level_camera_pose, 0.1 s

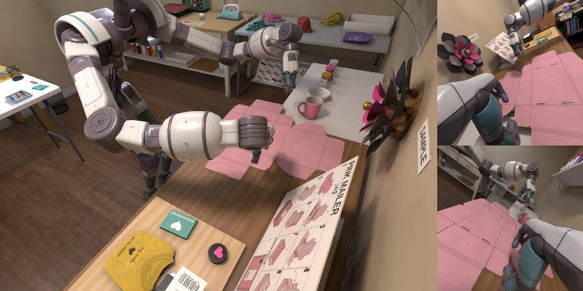R 124 609 632, 8 99 12, 48 -14 86, 28, tips 24 24 135, 25 91 135, 8 54 93. L 284 561 998, -2 100 -9, -2 9 100, 29, tips 24 -24 135, 25 -91 135, 8 -55 93. Base. Camera 698, -4 67 74, 100 6 0
R531652408508599512548486586028t500500500i500500500m500500500 L571640499498600491498509600029t500500500i500500500m500500500 B500500500

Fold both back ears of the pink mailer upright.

R532657408507599512548486587025t500502499i500498499m500500498 L571649496497599490519511598025t500498500i500502499m500500498
